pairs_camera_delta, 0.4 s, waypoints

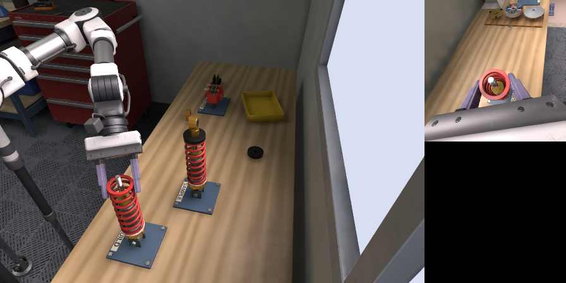R -197 105 604, 17 98 -8, -97 16 -17, 56. Base. Camera 678, 0 -77 -63

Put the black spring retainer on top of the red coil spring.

position x=+0 y=-1 z=+2 rotation rx=-0.1 ry=+0.0 rz=+0.1 grip=+32 | base forward=+0 left=+0 turn_left=+0.0
